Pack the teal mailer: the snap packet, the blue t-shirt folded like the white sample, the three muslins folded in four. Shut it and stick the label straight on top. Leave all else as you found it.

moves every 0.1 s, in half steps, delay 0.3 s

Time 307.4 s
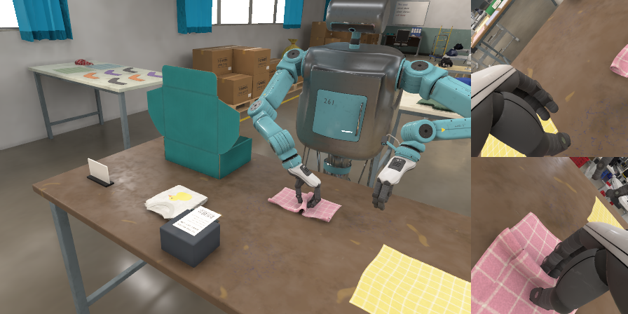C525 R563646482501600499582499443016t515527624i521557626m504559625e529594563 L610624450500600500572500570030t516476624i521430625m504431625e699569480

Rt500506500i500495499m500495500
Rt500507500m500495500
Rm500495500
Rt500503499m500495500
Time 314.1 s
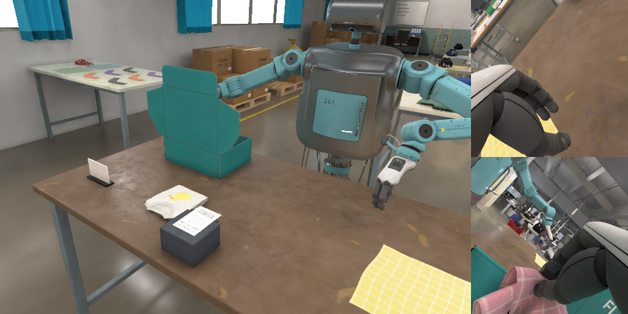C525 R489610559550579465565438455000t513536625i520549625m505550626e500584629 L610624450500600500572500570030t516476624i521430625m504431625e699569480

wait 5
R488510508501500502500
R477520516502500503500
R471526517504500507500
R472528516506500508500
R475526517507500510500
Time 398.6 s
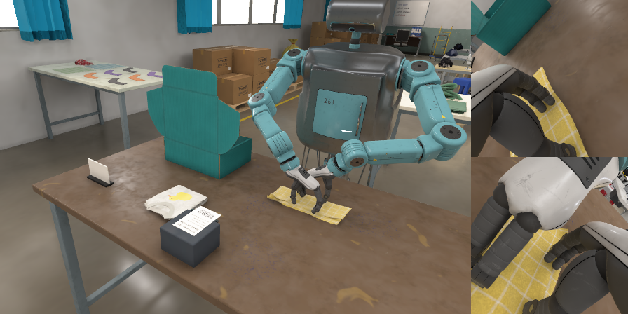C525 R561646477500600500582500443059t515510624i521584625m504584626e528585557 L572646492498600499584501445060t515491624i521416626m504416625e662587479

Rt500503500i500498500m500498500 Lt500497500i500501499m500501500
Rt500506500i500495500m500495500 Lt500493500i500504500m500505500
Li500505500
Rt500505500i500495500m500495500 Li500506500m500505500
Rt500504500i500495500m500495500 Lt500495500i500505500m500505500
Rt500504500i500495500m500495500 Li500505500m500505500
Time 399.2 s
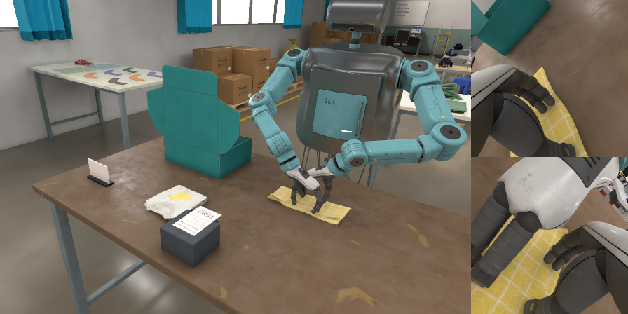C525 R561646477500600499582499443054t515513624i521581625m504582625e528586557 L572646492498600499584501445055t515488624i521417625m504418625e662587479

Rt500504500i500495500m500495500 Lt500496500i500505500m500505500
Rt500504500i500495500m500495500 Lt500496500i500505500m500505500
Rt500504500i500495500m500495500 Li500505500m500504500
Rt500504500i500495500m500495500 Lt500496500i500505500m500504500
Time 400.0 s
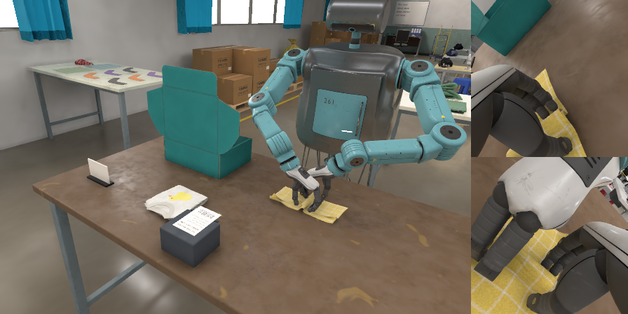C525 R561646477500600500582500443035t515520625i521569625m504570625e528586557 L572646492498600499584501445037t515481624i521428625m504430625e662587479

Rt500506500i500494500m500495500 Lt500495500i500505500m500504500
Rt500506500i500494500m500495500 Li500505500m500504500
Rt500506500i500494500m500495500 Lt500495500i500505500m500504500
Rt500506500i500494500m500495500 Lt500495500i500505500m500504500
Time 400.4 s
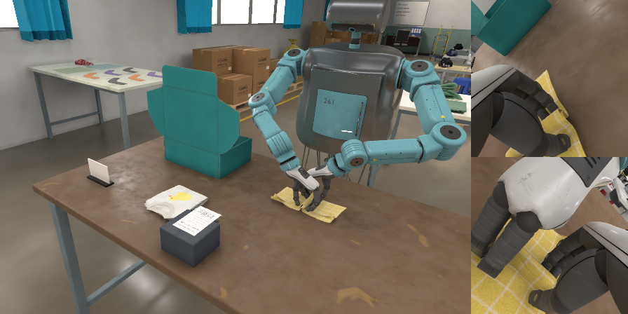C525 R561646477500600500582500443024t515525625i521563626m504564625e528585557 L572646492498600499584501445028t515477624i521433625m504435625e662587479

Rt500506500i500494500m500495500 Lt500495500i500505500m500505500
Rt500507499i500493499m500495500 Lt500495500i500506500m500505500
Rt500508499i500493499m500495500 Lt500495500i500506500m500505500
Rt500507499i500493499m500495500 Lt500495500i500506500m500505500
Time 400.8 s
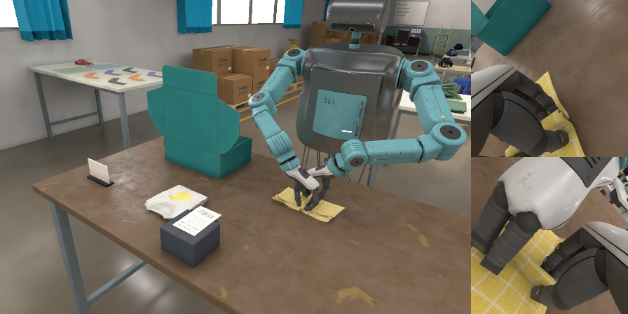C525 R561646477500600500582500443012t515530625i521556626m504558625e528585557 L572646492498600499584501445017t515472624i521439626m504439625e662587479

Rt500507500m500495500 L503506501t500495500i500506500m500505500
Rt500502499i500499499m500494499 Lt500495500i500507499m500505500
Rm500493499 Lt500494500i500508499m500505500
Rt501511497i499494498m500497498 Lt501493500i500507498m500506500
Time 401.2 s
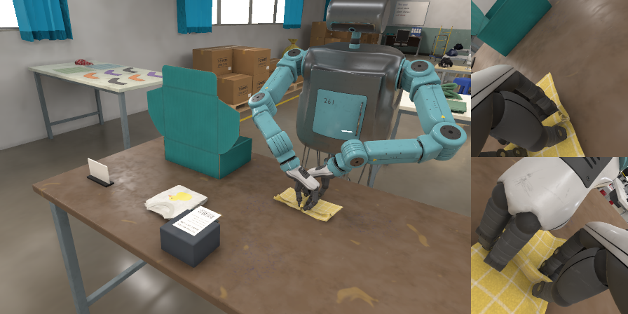C525 R561646477500600500582500443004t515534625i522551626m504554626e528585557 L572646492498600499584501445006t515466625i521445626m504445625e662587479

Rt501518495i499491496m500496497 Lt501495499i500504499m500502499
Rt502524493i498488495m500495497 Lt502488497i499509497m500505498
Lt503481494i498513495m501507497
Rt502521493 Lt503478492i498515494m501508496
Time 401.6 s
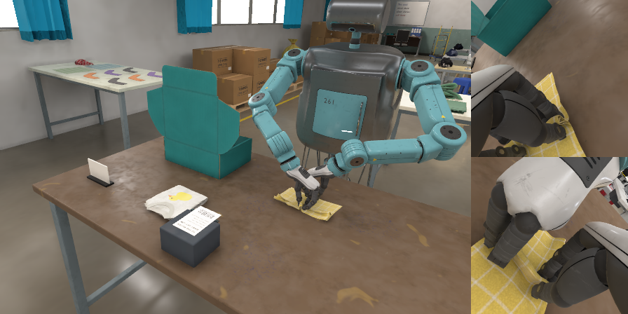C525 R561646477500600500582499443001t515533625i521548625m504550626e528585557 L572646492498600499584501445001t514465626i522449626m504449627e662587479

Rm501495497
hold
Li496513495
hold
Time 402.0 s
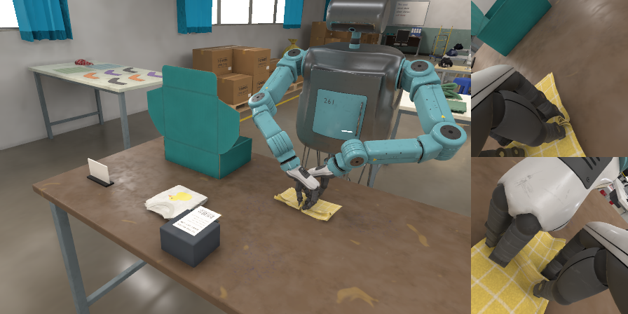C525 R561646477500600500582499443000t514535625i517550625m503550625e528585557 L572646492498600499584501445000t514464625i523450626m504450626e662587479

hold
R497504499 L503504501
R497492499e492490498 L503492501501500497500
R498474501 L501474502502500496500
R501450504498500501500 L503450505501500497500t504480493
R505432511497500502500 L508432512498500501500
R506424513495500503500 L510426515497500502500
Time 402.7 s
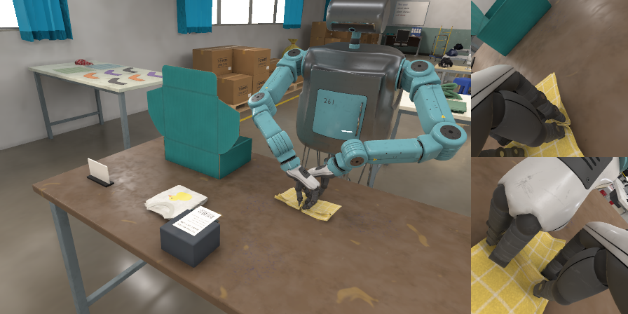C525 R561645477500600500582500443000t513535625i517550625m504550625e527585557 L572646492498600499584501445000t513463625i523452625m504450626e662587479

R509424513 L510426515497500502500
R510428518497500502500 L511430519497500502500
R512432521497500502500e471466510 L515434522497500502500
R513434523495500503500 L516438523497500502500
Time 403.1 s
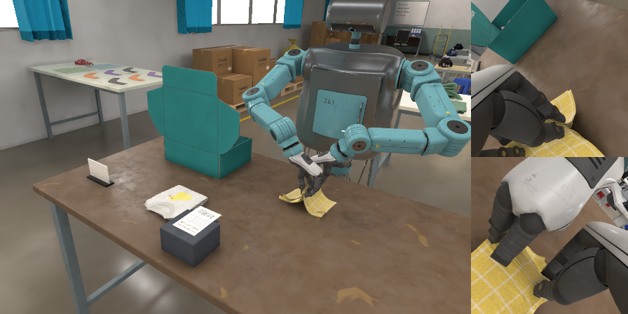C525 R562633479499600498582500443000t514535625i517550625m504550625e521580559 L573633494498600498584500445000t513463625i523452625m504450626e664582476

R515436522 L516440523497500502500
R513436523498500504500 L516438523497500502500e509466489
R516436523495500503500 L517438525497500502500
R515440526495500503500 L518442526497500502500
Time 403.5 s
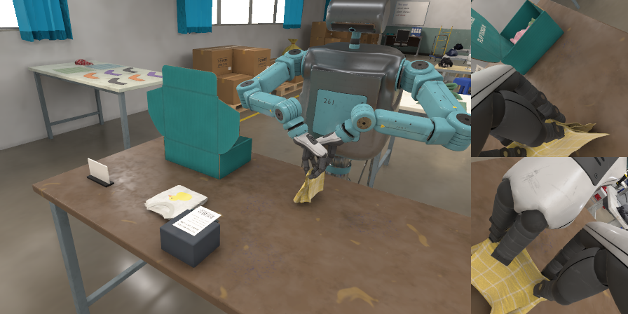C525 R565619483497600495582499443000t513535625i517550625m504550625e515574562 L576618498497600495584500445000t513463625i523452625m504450626e667576474

R515446526497500502500 L519448528
R515448526497500502500 L519450528497500502500
R516448528497500502500 L519450528497500502500
R518446526495500503500 L519450528497500502500
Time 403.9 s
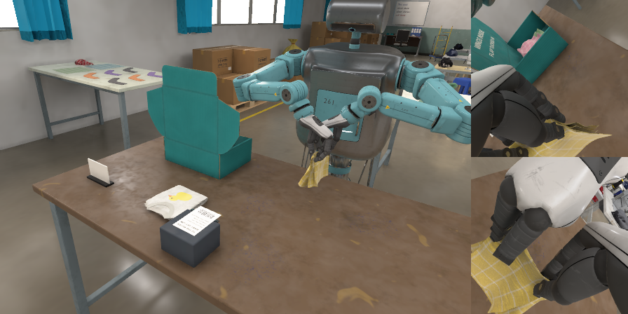C525 R569606488495600492582500443000t513535625i517550625m504550625e512568563 L579606503494600492584500445000t513463625i523452625m504450626e668570472

R517450525 L518452526497500502500
R508468516 L511470517
R502490506499500503500
hold
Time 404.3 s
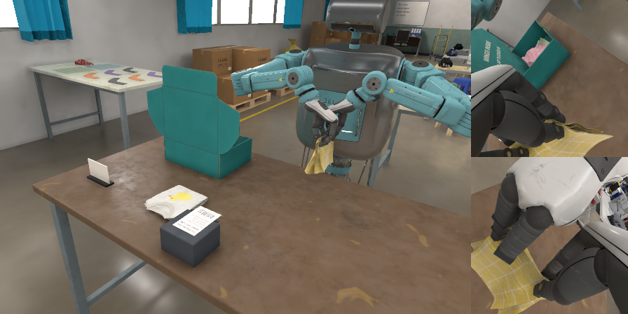C525 R572595494493599489582500443000t513535625i517550625m504550625e509563564 L583595509493599489584500445000t513463625i523452625m504449626e669565471

R499500498500500500500
hold
hold
hold
